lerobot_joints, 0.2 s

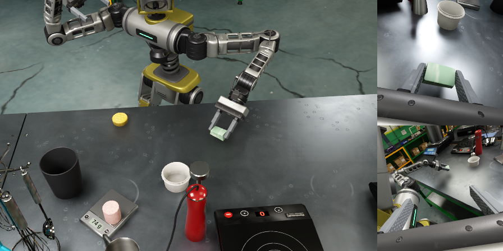R joints 77 33 -10 117 -59 88 12, 284 -87 1352, -5 94 -34, 99 0 -14, 110. L joints 88 135 -89 127 -77 36 -15, 302 505 1066, 80 -1 -60, -2 -100 0, 56. Torso joints 437. Camera 1143 988 2031, -58 -43 -70, -60 80 0
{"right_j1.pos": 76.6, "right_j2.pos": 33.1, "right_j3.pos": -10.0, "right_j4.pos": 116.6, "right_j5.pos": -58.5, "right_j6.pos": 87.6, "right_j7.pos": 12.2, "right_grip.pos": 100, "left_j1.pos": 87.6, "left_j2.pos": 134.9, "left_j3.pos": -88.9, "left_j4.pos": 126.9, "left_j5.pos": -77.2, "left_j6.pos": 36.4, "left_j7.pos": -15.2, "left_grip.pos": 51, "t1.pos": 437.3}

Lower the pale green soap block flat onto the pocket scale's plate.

{"right_j1.pos": 76.8, "right_j2.pos": 33.1, "right_j3.pos": -10.1, "right_j4.pos": 116.4, "right_j5.pos": -58.5, "right_j6.pos": 87.6, "right_j7.pos": 12.2, "right_grip.pos": 100, "left_j1.pos": 83.5, "left_j2.pos": 126.8, "left_j3.pos": -82.7, "left_j4.pos": 125.8, "left_j5.pos": -83.6, "left_j6.pos": 36.4, "left_j7.pos": -2.8, "left_grip.pos": 43, "t1.pos": 436.5}
